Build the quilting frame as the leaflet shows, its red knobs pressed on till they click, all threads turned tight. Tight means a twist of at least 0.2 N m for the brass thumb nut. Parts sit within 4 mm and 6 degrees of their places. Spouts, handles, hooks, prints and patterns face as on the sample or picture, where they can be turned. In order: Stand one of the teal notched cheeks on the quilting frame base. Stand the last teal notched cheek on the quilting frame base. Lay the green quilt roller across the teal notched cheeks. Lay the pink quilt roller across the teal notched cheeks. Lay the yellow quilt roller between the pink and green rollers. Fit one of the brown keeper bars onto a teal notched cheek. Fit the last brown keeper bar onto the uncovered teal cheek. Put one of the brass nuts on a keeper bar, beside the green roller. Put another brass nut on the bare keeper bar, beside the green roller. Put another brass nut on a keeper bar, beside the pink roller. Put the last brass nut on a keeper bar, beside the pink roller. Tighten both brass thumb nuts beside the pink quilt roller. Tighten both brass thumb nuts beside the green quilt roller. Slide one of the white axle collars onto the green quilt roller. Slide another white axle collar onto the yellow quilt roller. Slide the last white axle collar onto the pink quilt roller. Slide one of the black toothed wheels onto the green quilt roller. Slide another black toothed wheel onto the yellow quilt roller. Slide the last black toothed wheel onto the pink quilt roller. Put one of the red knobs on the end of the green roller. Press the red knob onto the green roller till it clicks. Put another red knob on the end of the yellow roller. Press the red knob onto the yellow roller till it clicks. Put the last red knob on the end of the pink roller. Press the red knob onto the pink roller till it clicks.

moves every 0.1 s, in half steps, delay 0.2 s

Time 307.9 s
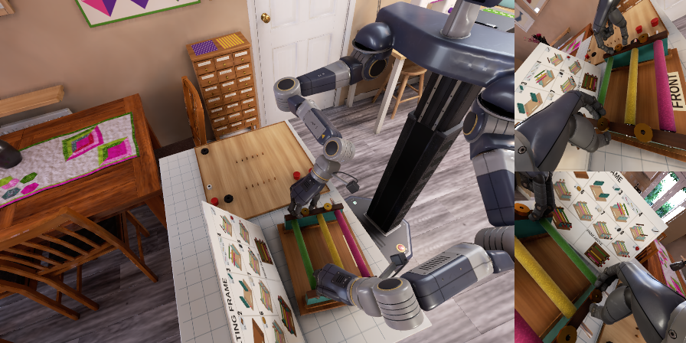C549 R523681363500600500421500439032t515523624i524570625m506570625r490540566l479539560e515625454 L534681304501600499585499447032t515477625i524429626m506430625r490460566l479461559e627641309

R499498502498416499500e493484552 L500498504501416503500
R499498502498424499500 L501498503499424502500
R499498502498428499500 L501498503500428500500
R499500502498428499500 L501500503500428500500
R499498502500428500500 L501498503500428500500
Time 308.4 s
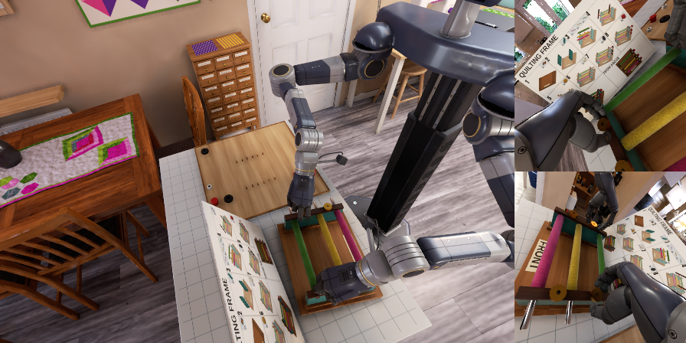C549 R523681364500600500480500402032t515523624i524570625m506570625r490540566l479539560e513623466 L534681304500600500599500515032t515477625i524429626m506430625r490460566l479461559e637643309

R501498503500424500500 L501498503500424500500
R504500502500418500500e508528460 L500498500500418500500
R502500501500412500500 L500500500500412500500
R502498501499404502500 L501498503500406500500e416498517
R504498502498404499500t500505500i499497500m500496500 L501498503500406500500t500494500i500506500m500505500
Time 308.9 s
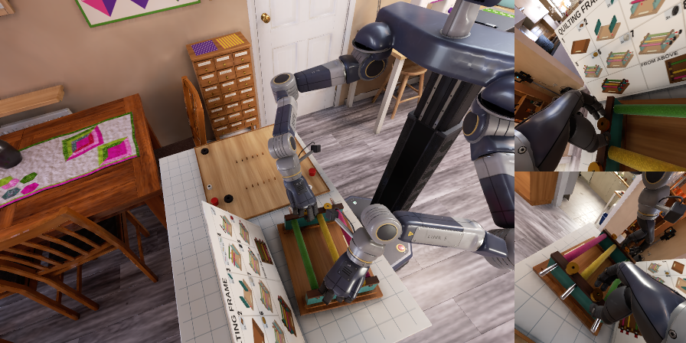C549 R523681364500600501557501418032t515523624i524570625m506570625r490540566l479539560e515631459 L534681304500600500557500582032t515477625i524429626m506430625r490460566l479461559e626645311

R502498501498422499500 L502498501498422499500
R501498503499446502500t500505500i500497500m500496500e518482435 L502498501499444497500i500506500m500505500e444492519
R502498505499472502500t500504500i500497500m500495500 L501498503501470498500t500499500i499502500m500501500
R502498505500496500500t500504500i500497500 L501498503500496500500t501491497i499505498m500504498r500499499l500499499
R501498503500520500500t500499500i500497501m501500500 L503498504500522500500t502483495i498508497m500507497r500500497l500500498
